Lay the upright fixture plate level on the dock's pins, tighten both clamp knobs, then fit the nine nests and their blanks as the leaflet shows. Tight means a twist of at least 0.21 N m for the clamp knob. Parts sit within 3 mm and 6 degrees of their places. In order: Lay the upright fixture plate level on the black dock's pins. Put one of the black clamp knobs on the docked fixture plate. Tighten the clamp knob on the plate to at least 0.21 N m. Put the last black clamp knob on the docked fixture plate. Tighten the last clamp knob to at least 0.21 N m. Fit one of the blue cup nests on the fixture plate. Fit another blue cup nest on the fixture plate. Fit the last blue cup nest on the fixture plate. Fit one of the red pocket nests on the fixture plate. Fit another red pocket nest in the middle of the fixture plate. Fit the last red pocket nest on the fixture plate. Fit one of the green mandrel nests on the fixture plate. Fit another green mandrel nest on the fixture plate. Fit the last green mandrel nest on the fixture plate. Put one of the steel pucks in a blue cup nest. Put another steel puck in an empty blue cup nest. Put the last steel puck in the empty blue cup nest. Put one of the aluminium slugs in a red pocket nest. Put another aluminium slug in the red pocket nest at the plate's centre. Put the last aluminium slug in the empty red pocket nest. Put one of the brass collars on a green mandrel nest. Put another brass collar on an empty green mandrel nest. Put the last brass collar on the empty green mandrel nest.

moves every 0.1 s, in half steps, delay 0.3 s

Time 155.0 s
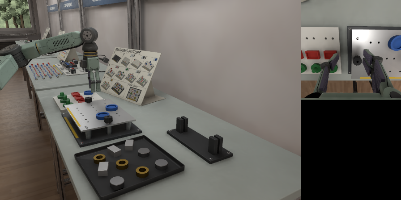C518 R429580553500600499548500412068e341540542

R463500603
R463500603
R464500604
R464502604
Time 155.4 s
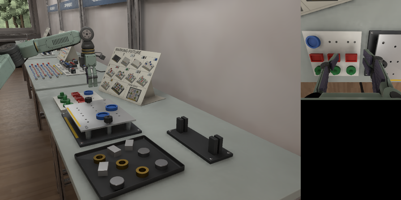C518 R422580573500600499548499412068e340541542

R467512598
R470532584
R480544560
R494544529
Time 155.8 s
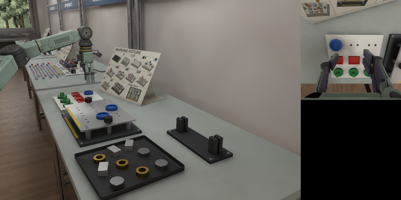C518 R413580596500600499548499412068e345542543

R502532508
R503514501
R500504500
hold
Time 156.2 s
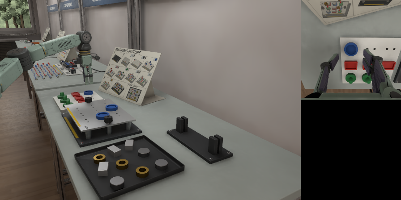C518 R409589609500600499548499412068e349547544

hold
hold
hold
R502500499
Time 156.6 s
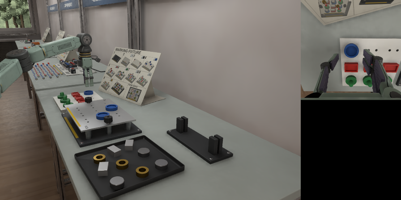C518 R409590609500600500548500412068e349547544

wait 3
R502516499
R502534499
R500546500
R500546500
R500538500
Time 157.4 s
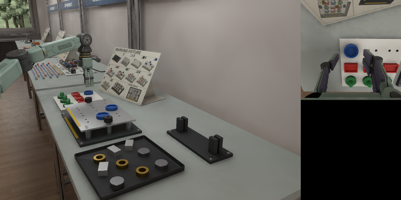C518 R409591609500600500548500412068e349548544

R499528498
R499514498
R500506500
hold
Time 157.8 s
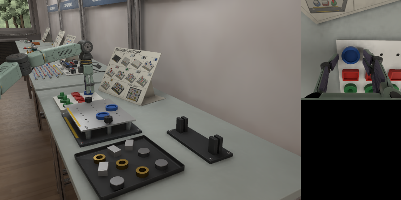C518 R409600609500600500548500412068e347553545

R500500500500502500474
hold
hold
hold
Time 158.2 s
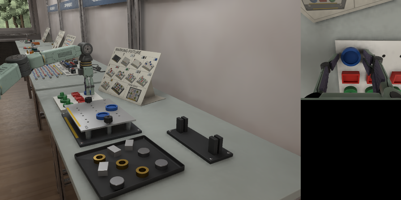C518 R409602609500600500548500412068e346554545

hold
hold
hold
hold
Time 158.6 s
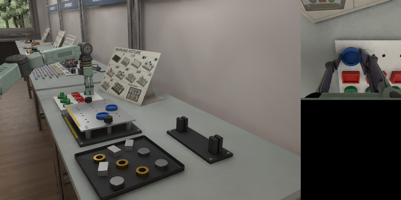C518 R409602609500600500547500412053e346553545

hold
hold
R500476500
R502450499
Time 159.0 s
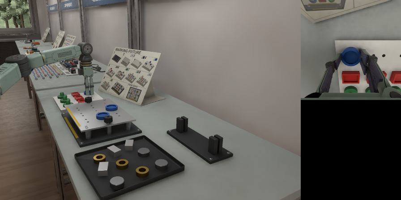C518 R409602609500600500547500412052e346553545

R503422494
R502408483
R504418451
R508446419
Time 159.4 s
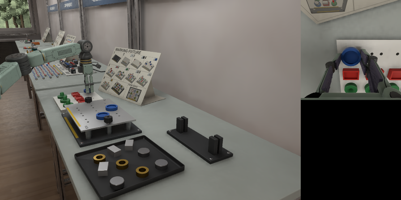C518 R409597609500600500547500412052e347551545

R510476402
R512492393
R513500388
R513502391
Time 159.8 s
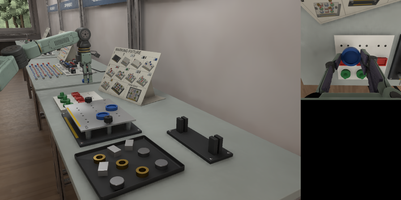C518 R411580596500600501547501412052e340542542

R512502389
R513500388
R514500390e484500496
R514502392
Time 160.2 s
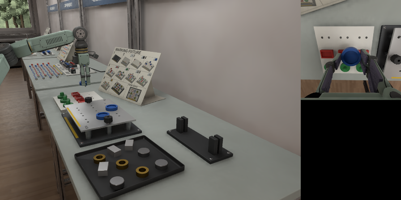C518 R413580576500600501547501412052e332540540

R513502388
R513500391497500499500
R512500389
R512502393
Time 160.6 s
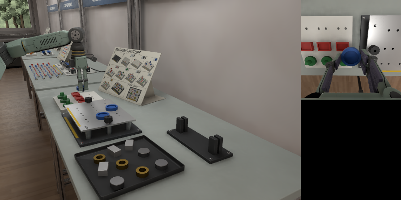C518 R416580552500600501547501412052e328539539

R512516398
R511530412
R507538445
R503538477
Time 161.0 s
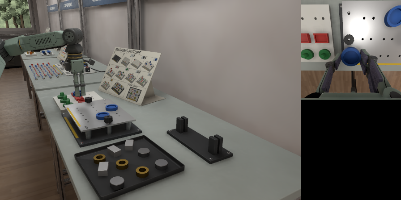C518 R418580529500600501547501412052e330535538

R501524495
R502508499
hold
hold
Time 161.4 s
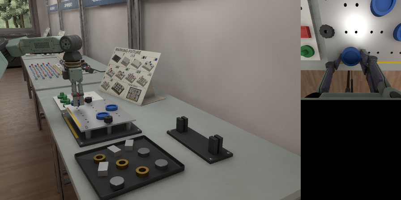C518 R419587516500600500547500412052e332536539

hold
R499504503
R499508503
R498510501
R500508500
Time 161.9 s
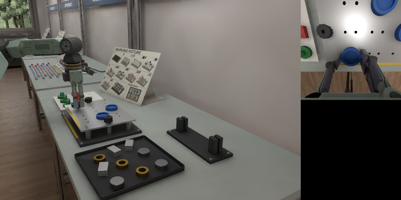C518 R419589516500600500547500412052e332536539

R500508500
R500510500
R500510500
R500508500
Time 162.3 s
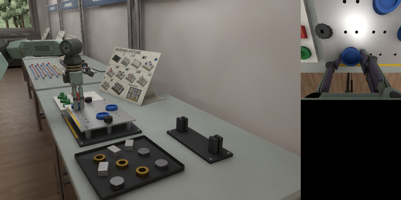C518 R419590516500600500547500412052e332537539

R500504500
R500502500
hold
hold
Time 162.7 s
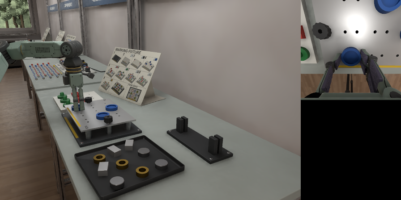C518 R419592516500600500547500412052e332538539

R500502500500500500515
R500502500500500500511
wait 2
R500488500
R500466500
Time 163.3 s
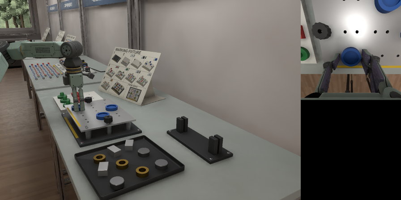C518 R419593516500600500547500412063e332538539

R499448514
R494442541
R490454566500500500506
R486478587
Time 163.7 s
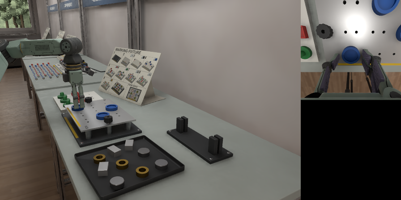C518 R419588517500600500547500412063e332537539

R484496600
R484502607
R484502604
R484502604
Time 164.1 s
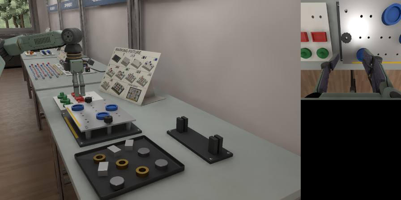C518 R417580532500600500547500412069e329535538

R485514594
R487534581
R493546555
R499544526
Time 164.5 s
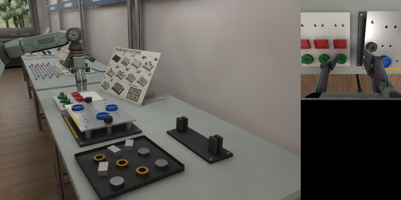C518 R413580554500600499547499412069e327539539

R501530506
hold
R499504498500498500500
R499500498
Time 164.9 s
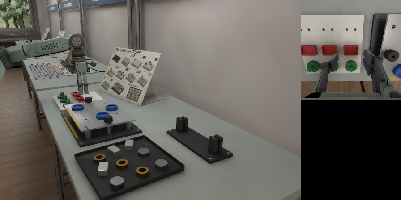C518 R412589564500600499547500412069e327544540

R500500500500500500500
R500508500
R500526500
R500540500
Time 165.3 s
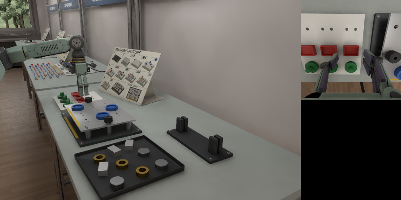C518 R412590564500600500548500412069e326545540

R500546500
R500542500
R499534498
R500522500
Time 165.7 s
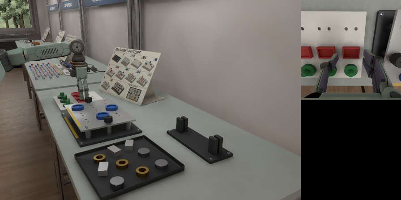C518 R412597564500600500548500412069e326548541

R500510500
hold
R500500500500498500475
hold
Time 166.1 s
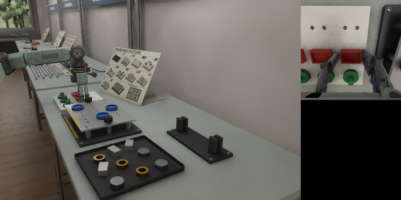C518 R412602564500600500548500412069e325551541

R500500500500500500500
hold
hold
hold
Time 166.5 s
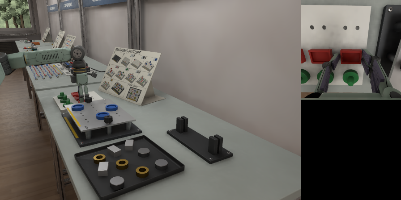C518 R412602564500600500548500412055e325551541

hold
hold
hold
hold
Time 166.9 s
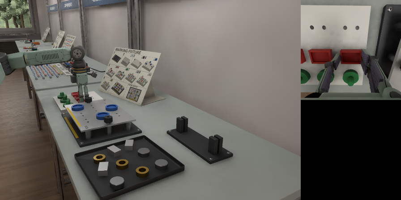C518 R412602564500600500548500412055e325551541

R500474500
R502446499
R506418494
R517406485e523460496
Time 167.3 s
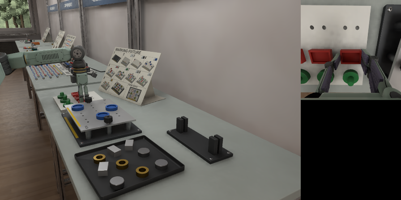C518 R412600564500600500548500412055e325550541

R542422464
R565454444
R581478432
R586492425
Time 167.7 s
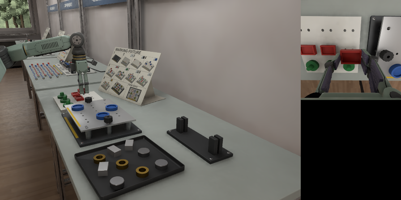C518 R415584562501600500548500412055e328543540

R584500426
R584504426
R580516430
R568528442
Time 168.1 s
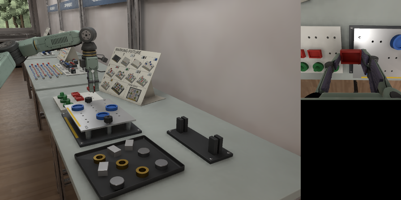C518 R432580547499600500548500412055e342538541

R540536465
R515538486499502498500
R502524499
hold
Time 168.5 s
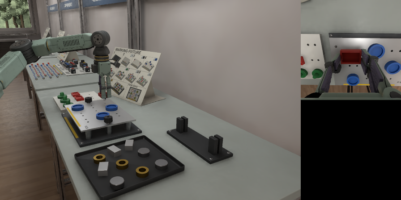C518 R447584533499600500548500412055e358537541

R500500500
hold
hold
R500504500
R499508498
